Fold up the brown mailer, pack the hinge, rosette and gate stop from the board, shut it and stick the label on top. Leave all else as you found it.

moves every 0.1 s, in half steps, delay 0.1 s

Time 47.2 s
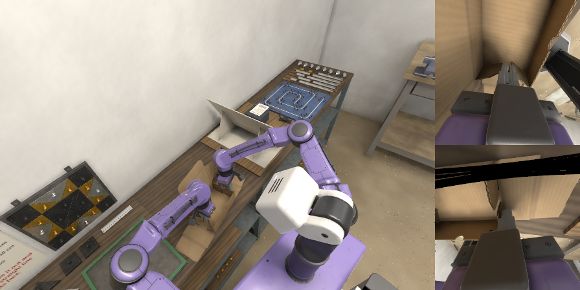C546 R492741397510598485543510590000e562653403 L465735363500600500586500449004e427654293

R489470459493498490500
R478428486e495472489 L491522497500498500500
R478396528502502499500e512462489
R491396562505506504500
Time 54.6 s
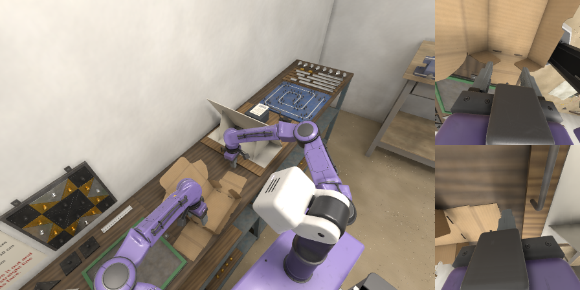C546 R499739437500600500555500584000e572657406 L458724357500600500584500445062e423649284

L502528492
L503536491
L502532496
L501522497
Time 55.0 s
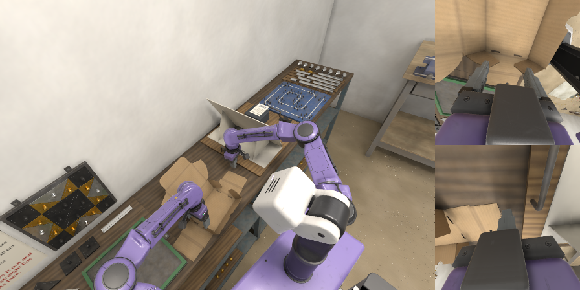C546 R499739437500600500555500584000e572657406 L458728356500600500584500445078e423651284

hold
L502514499
L500518500501500502485
L500520500
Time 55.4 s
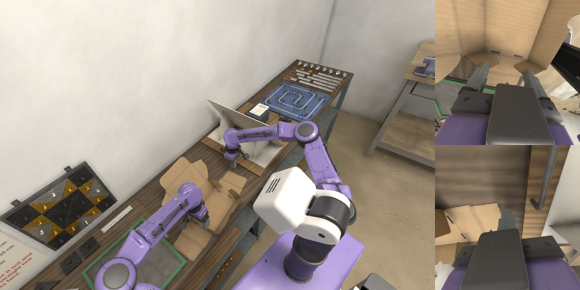C546 R499739437500600500555500584000e572657406 L458729356501600499584499445066e423651284

L498520501501500502482
L500522500
L498522501500500500488
L498526501
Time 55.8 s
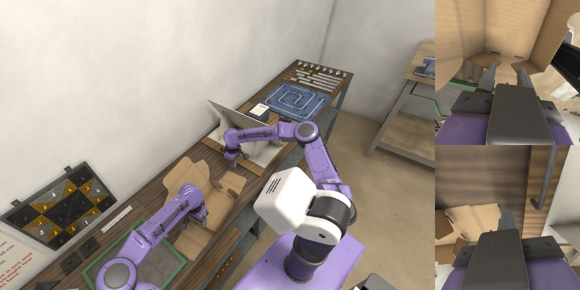C546 R500739437500600500555500584000e572657406 L458731356500600500584500445034e423652284

L499526503500500500489
L498530501
L498528504500500500490e494518502
L497534502
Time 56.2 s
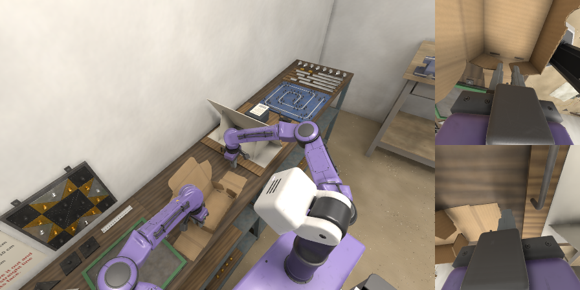C546 R500739437500600500555500584000e572657406 L458733356500600500584500445010e423653285

L497530502
hold
L497528502
hold
L498526504499500498503
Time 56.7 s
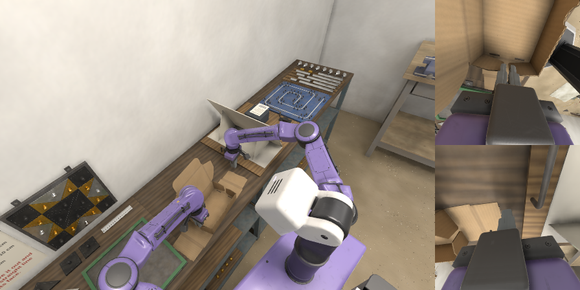C546 R500739437500600500555500584000e572657406 L458734356499600500584501445008e422654285

L500526507499500498503
L502524511499500498503
L505524514502500499503
L507524517502500499504
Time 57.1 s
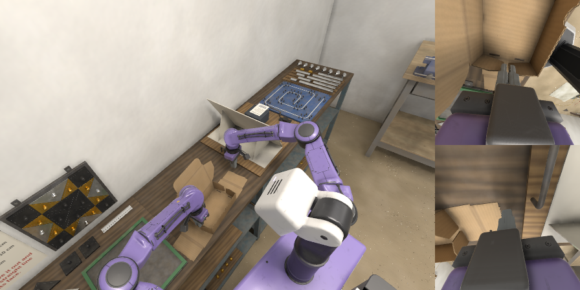C546 R500739437500600500555500584000e572657406 L458734357499600500584500445006e423654286

L508526519502500499505
L507526517499500498505
L503532512499500498504
L500534507499500498504
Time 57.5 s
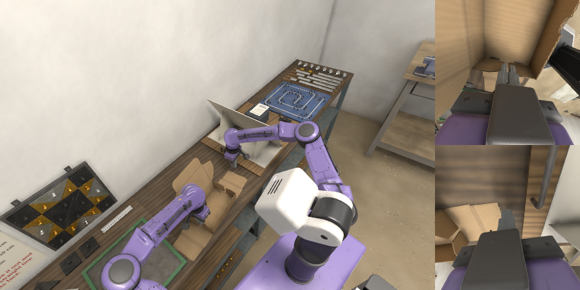C546 R500739437500600500555500584000e572657406 L460734359500600501584501445006e424654288

L497534502499500498504
L496532501497500499505
L494532499497500499505
L494530499497500499505
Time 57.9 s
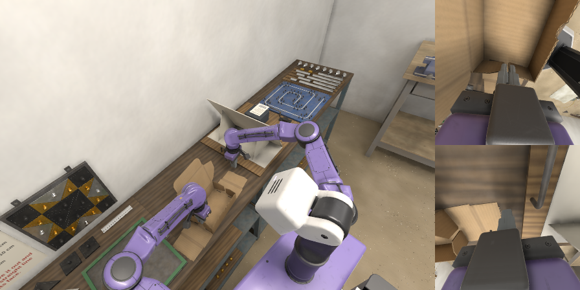C546 R500739437500600500555500584000e572657406 L460734360500600501584501445005e424654289

L493530497497500499504
L493530497497502499504
hold
hold
hold
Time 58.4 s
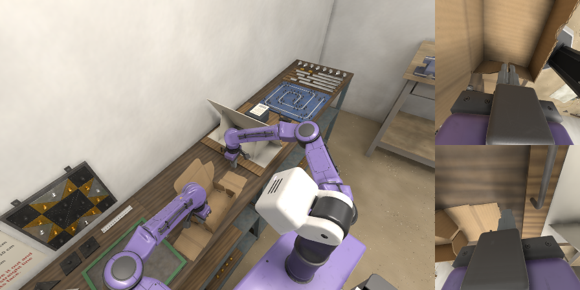C546 R500739437500600500555500584000e572657406 L461734360500600501583500445005e424654289

R494524499
R494542495500502500500 L495530496498500501505
R494550495 L493530497498500501505
R493540497 L493530497497500499505
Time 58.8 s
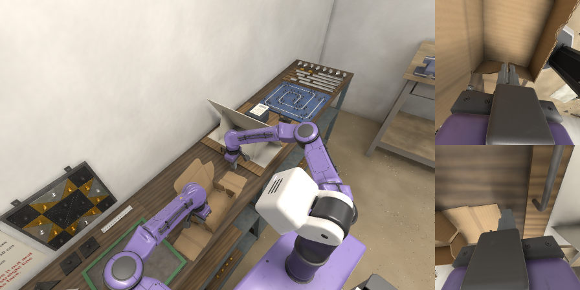C546 R500743436500600500555500583000e571659406 L461734360500600501583501445005e424654289

R494526499 L493530497497500499506
R496514501 L495530496497500499506
R493508497
R491504494
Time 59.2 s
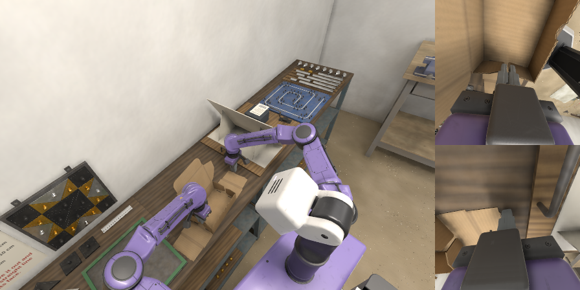C546 R499746436500600500556500583000e571660406 L461734360500600501583501445006e424654289

R489502491
R489502491
L492530496497500499504
R491502494 L492530496497500499504
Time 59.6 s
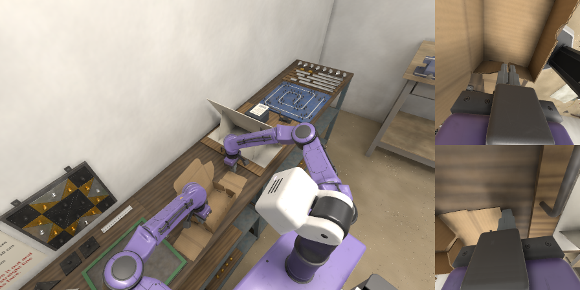C546 R499746435500600501556499583000e570659406 L461734360500600501583501445005e424654289

R491498494 L492530496497500499505
R491494494 L492528496499500498505
R491488494 L492528496499500498505
R490482492 L492528496499500498505
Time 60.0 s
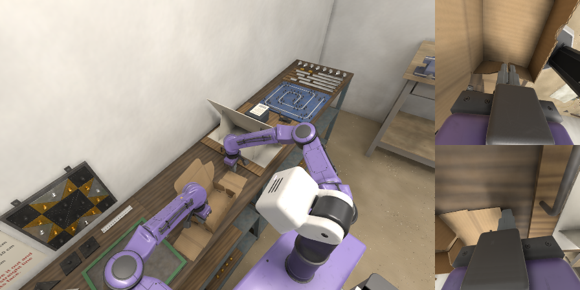C546 R499745435500600501556499583000e570658406 L461734360500600501583501445006e424654289

R489476491e504494499 L492530496497500499504
R488470489e506490498 L492530496497500499504
R484466484e503488498 L492530496497500499504
R482462481e502484496
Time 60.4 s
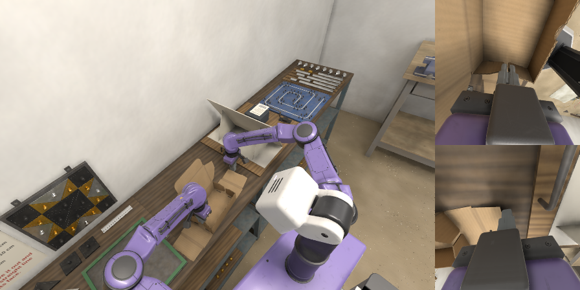C546 R498741434500600501556499583000e571657405 L461734360500600501583500445005e424654289

R477460474e499482496
R475462471
R479468476
R487482487 L492528496498500501505
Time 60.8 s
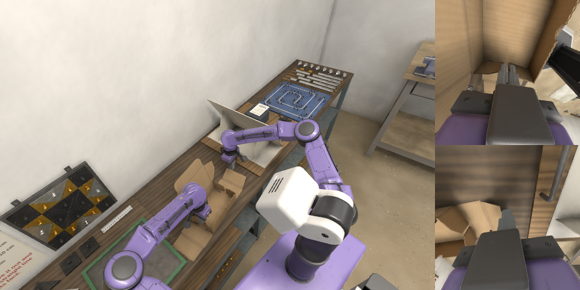C546 R496734430500600501556499583000e571653404 L461734360500600501583500445006e424654289

R503506515 L492528496498500501504
R518532536 L492528496498500501504
R521556541 L492528496497500499505
R514568531 L492528496497500499505
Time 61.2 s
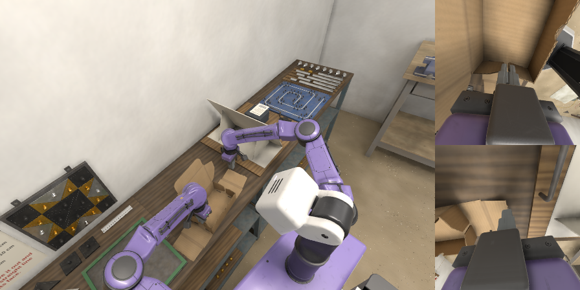C546 R498737434500600500555500583000e571655405 L461734360500600501583501445005e424654289

R507554517 L492528496497500499505
L492530496497500499504
R498514504 L492530496497500499504
L492528496497500499505
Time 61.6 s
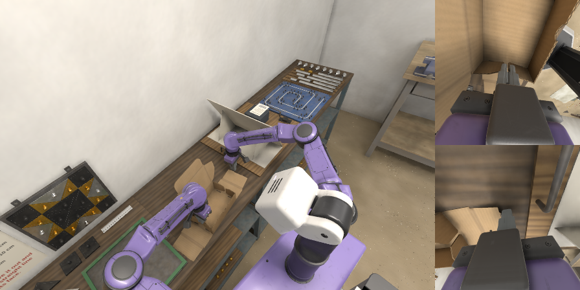C546 R499743435500600500556500583000e571658406 L461734360500600501583501445005e424654289

L492528496497500499505
L492528496497500499505
L492528496497500499505
L492528496497500499505e494516499
L492530496497500499504e494522502
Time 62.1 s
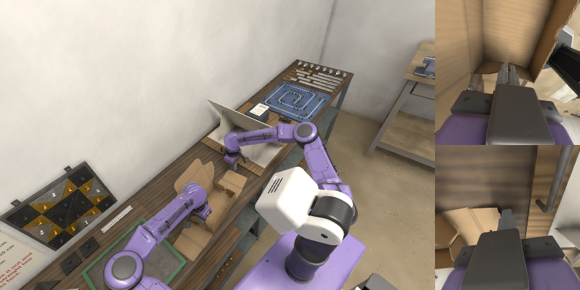C546 R499743435500600500556500583000e571658406 L461734360500600501583501445006e424654289

L492530496497500499504e496516501
L492528496498500501505e497514502
L492528496498500501505
L492528496497500499505
